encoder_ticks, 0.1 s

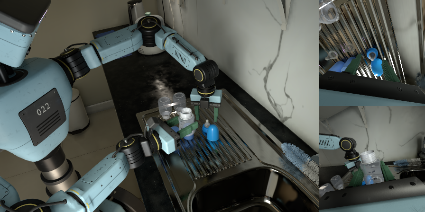R joints 77 10 -96 95 -29 -26 107, 484 204 1017, 49 87 0, 87 -49 0, 45. L joints 105 59 -122 89 99 -71 126, 472 402 878, 0 0 -100, 99 17 0, 60. Torso joints 244. Camera 744 -359 1536, -44 68 -58, 88 46 -12
2920,2167,951,3126,1718,1748,3261,45,3248,2719,655,3061,3171,1240,3482,60,244

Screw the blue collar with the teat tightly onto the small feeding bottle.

2920,2167,951,3126,1718,1748,3261,35,3207,2709,655,3045,3159,1276,3481,60,244
